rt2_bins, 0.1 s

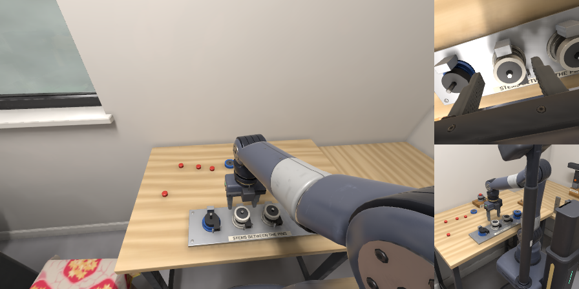R 343 39 88, 0 0 -100, 1 -100 0, 67. Base. Camera 26 146 584, 78 -7 -62, -9 -100 0

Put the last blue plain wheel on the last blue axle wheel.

0 144 128 129 128 128 128 98 128 128 128
